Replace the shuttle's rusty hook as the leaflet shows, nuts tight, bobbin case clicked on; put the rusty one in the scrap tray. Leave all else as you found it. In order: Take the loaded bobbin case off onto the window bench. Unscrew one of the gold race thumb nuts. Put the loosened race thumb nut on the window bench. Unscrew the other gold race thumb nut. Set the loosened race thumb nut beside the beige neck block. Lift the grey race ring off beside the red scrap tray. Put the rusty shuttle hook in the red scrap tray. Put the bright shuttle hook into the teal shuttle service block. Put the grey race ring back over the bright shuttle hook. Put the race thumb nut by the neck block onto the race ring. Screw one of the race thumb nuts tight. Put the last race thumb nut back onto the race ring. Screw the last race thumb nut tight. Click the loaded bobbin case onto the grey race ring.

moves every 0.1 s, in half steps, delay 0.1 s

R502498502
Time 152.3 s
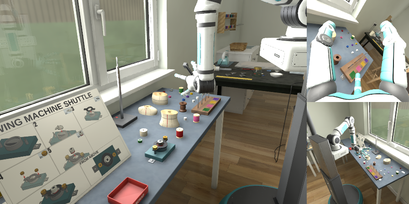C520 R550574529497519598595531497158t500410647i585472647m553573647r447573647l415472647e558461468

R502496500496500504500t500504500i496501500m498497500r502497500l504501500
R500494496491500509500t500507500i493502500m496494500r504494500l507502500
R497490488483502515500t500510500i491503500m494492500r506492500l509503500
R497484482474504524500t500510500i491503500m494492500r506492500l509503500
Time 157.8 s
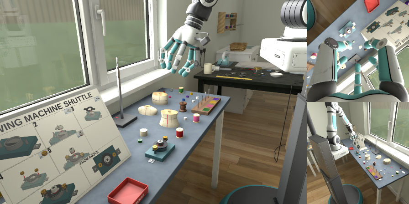C520 R519541445461592491419470550064t500460647i538488646m524532646r476532646l462488646e614411466

R502536502e502538500
R502546502e496544498
R502552502e492544499
R502546502e496542498
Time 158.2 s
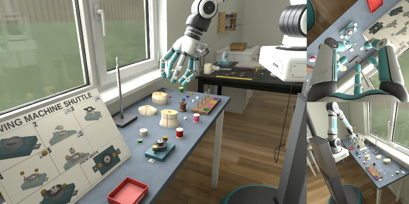C520 R519551445461592491419470550064t500460647i538488646m524532646r476532646l462488646e613419466

R502538502e502540500
R504536502e502540500
R504538502e500540500
R502540502e498540498
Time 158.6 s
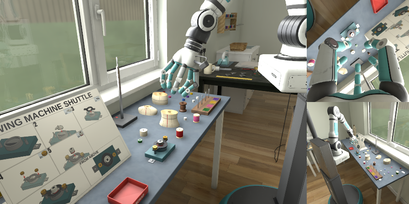C520 R519560445461592491419470550064t500460647i538488646m524532646r476532646l462488646e613428465

R502538502e500540500
R502536502e502540500
R502536502e502540500
R502540502e500540500
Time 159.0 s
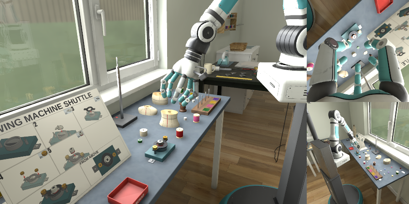C520 R519569445461592491419470550064t500460647i538488646m524532646r476532646l462488646e613437465

R502538502e502540500
R502538502e502540500
R502538502e502540500
R502538502e502540500
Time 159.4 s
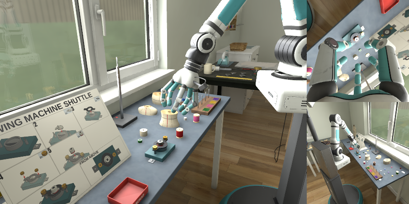C520 R519578445461592491419470550064t500460647i538488646m524532646r476532646l462488646e613446466

R502532502e506540500
R502522502e510532501
R502510500e506518500
hold
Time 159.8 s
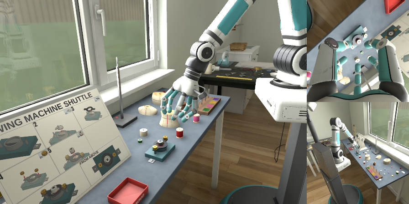C520 R519585445461592491419470550064t500460647i538488646m524532646r476532646l462488646e614455466

R502498502
hold
hold
R500500502500502500500
R496504500500502496500
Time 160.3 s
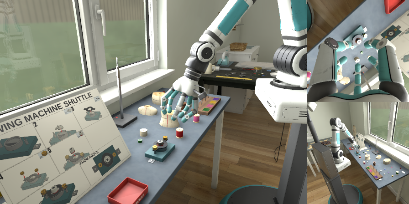C520 R519585445461592491419470550064t500460647i538488646m524532646r476532646l462488646e614455466

R492510499501500492500
R482522497505500484500
R473530494506500475500
R467536492506500472500
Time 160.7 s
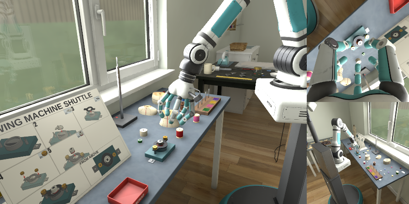C520 R516589444470595494417477550064t500460647i538488646m524532646r476532646l462488646e609458464

R465538492506500470500
R468538494506500472500
R472534496504500476500
R482522497503500482500
